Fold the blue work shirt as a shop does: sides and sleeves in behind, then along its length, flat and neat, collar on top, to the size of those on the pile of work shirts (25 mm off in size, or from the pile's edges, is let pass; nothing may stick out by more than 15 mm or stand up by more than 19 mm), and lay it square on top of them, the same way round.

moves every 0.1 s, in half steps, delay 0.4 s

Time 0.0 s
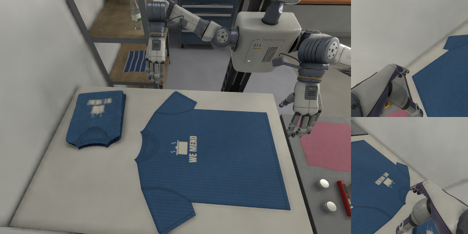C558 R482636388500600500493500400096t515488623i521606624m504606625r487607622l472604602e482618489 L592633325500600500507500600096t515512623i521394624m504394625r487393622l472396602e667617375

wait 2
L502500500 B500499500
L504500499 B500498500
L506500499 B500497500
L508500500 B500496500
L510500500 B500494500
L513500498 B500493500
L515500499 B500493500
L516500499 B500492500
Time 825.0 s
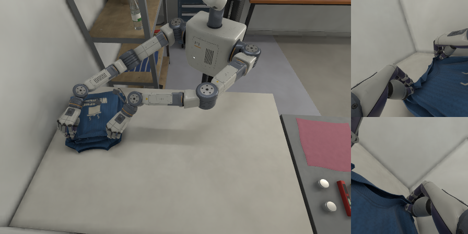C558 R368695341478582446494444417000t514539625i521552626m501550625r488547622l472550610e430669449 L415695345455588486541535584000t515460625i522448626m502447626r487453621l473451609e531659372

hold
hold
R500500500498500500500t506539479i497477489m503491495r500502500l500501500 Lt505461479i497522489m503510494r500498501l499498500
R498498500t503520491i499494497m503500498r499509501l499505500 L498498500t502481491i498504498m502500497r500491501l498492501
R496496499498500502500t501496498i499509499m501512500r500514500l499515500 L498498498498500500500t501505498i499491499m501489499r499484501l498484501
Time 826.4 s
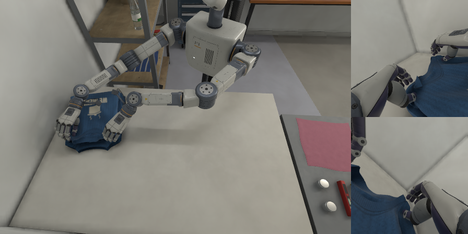C558 R367693340477579443493440420028t515525624i521569625m504569625r488567622l472570610e430670449 L415694343455588484541536584028t515475624i521431625m504431626r487432621l472431609e530658373

R502502488491506502500 L498502481492500500500
R502502488491504502500 L498502481494500501500
R503502486494504501500 L498500479494500499500
R502502488496504501500 L499500484
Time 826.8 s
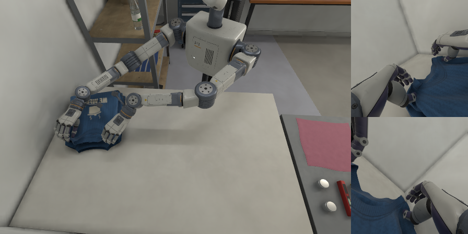C558 R367693338474575439492435424027t515526624i521568625m504568625r488568622l472570610e431672448 L414694340456587481541539582027t515474624i521432625m504432626r487431621l472430609e529658374

R502500490496504501500 L499502485496500501500
R504502493496502501500 L498502489496500501500
R503502495
L500500498
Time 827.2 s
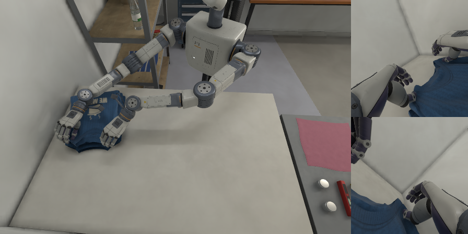C558 R368693335471571435490431429027t515526624i521568625m504568625r488568622l472570610e433675446 L414694335456587476542543580027t515474624i521432625m504432626r487431621l472430609e528659375

hold
hold
R498494500 L500494500
R498486500 L500488498502500500500
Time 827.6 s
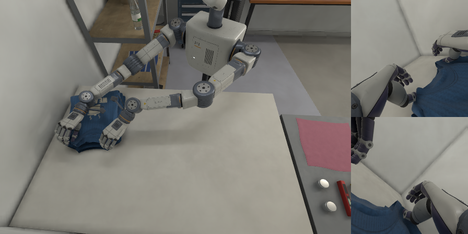C558 R368693333470569434489429431027t515526624i521568625m504568625r488568622l472570610e434675446 L413695333456586474541545579027t515474624i521432625m504432626r487431621l472429609e528659375

R500482502502498498500 L500482498
R497480504 L502480500502500498500e500482498
R497476504502498498500 L502476500504500499500
R497474504504496499500 L502472500504500501500
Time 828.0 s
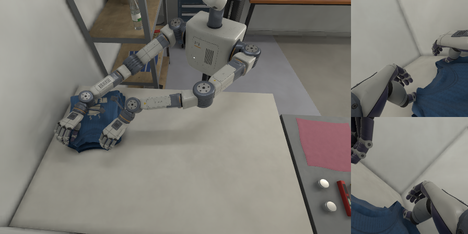C558 R368692333470569434489429431027t515526624i521568625m504568625r488568622l472570610e434675445 L413694333456586474541545579027t515474624i521432625m504432626r487431621l472430609e528659375

R497468504508496500500 L502470500506500501500
R497464505510498500500 L501466504508500500500
R493462513512498500500 L500462510510500500500
R492460517515496499500 L500460518510500502500
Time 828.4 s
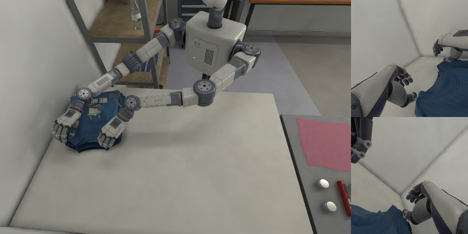C558 R367688334471570435490430429027t515526624i521568625m504568625r488568622l472570610e433672446 L414689333456587476541543580027t515474624i521432625m504432626r487431621l472429609e528656375

R492460521516496499500 L501460525510500502500
R493460523516498499500 L503460527510500500500
R492462529515498499500 L501462533510500500500
R492464531515498499500 L501466537510500500500e504472501
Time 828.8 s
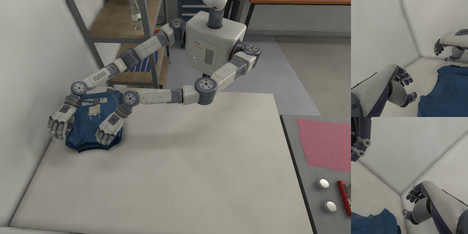C558 R366680336473575440491436423027t515526624i521568625m504568625r488569622l472570610e431666446 L414682335456588482541538583027t515474624i521432625m504432626r487431621l472429609e529652374

R492468531514498501500 L501470537510500502500e504476499
R492470527512498500500 L501472535508500502500
R493476523508498500500 L502476531506500499500
R494480519508498500500 L500480529506502499500
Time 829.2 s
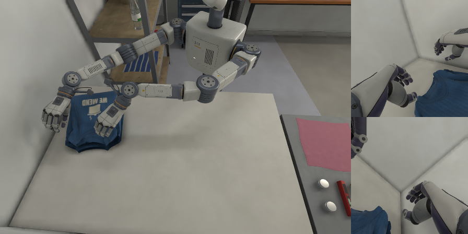C558 R364672343475583450493447416027t515526624i521568625m504568625r488569622l472570610e428656449 L414672343455589489541531586027t515474624i521432625m504432626r487431621l472429609e530647374

R494486521508498500500 L501484525
R496486518 L502488521504500501500
R498492510502500500500 L500492512
R500498502502500500500
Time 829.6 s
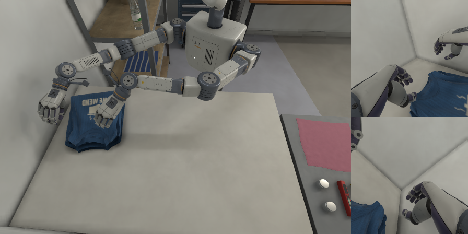C558 R363667348475586455494452412027t515526624i521568625m504568625r488569622l472570610e427652450 L415668349454589493541528587027t515474624i521432625m504432626r487431621l472429609e530644374

R500500498
hold
hold
hold
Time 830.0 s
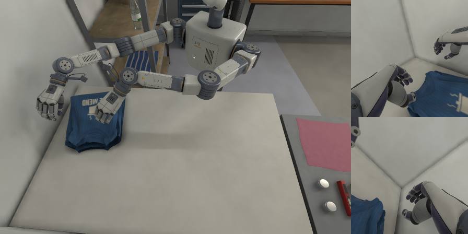C558 R362664351475587458494455411027t515526624i521568625m504568625r488569622l472570610e426650452 L415665353454589496541526588027t515474624i521432625m504432626r487431621l472429609e530643374

hold
L511500508500500498500
L521500518503502496500
L527500526503504495500
L531502529503504495500e520484482
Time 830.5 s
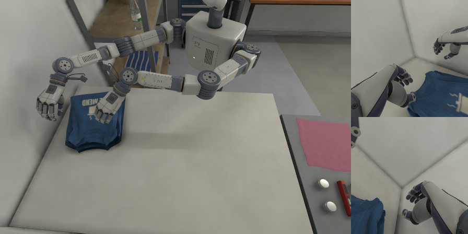C558 R362664351475587458495456410027t515526624i521568625m504568625r488569622l472570610e427650451 L415665353454589496541526588027t515474624i521432625m504432626r487431621l472429609e530643374

L533504537504504493500e524480482
L537506540504504491500e522488484
L539510547506506491500e520494484
L543514552506506489500
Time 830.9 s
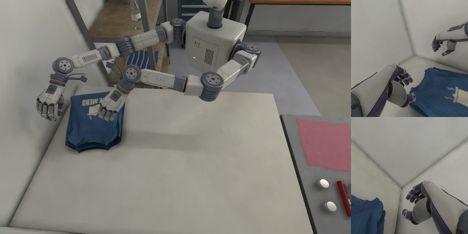C558 R362664351475587458495456410027t515526624i521568625m504568625r488569622l472570610e427650451 L419666358456590498543523587027t515474624i521432625m504432626r487431621l472429609e533642371

L542516555507506487500
L536518556507508487500
L530526555507508487500
L527532550506508489500e500504498
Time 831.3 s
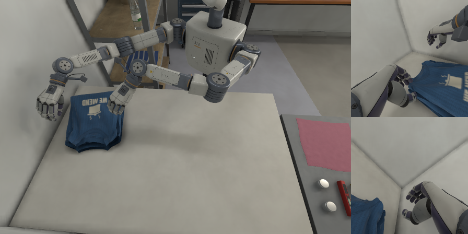C558 R362664351475587458495456410027t515526624i521568625m504568625r488569622l472570610e427650451 L428667367462592502547518586027t515474624i521432625m505432626r487431621l472429609e538640368

L521538545506508489500e498506500
L518538540504506489500
L513538535504506491500
L511534529504506493500
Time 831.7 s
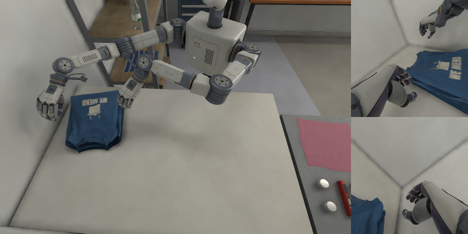C558 R362664351475587458495456410027t515526624i521568625m504568625r488569622l472570610e427650451 L436672379470595508553509584027t515474624i521432625m504432626r487431621l472429609e540640366

L508530522503504495500
L506526520503502496500
hold
L499504504500500498500
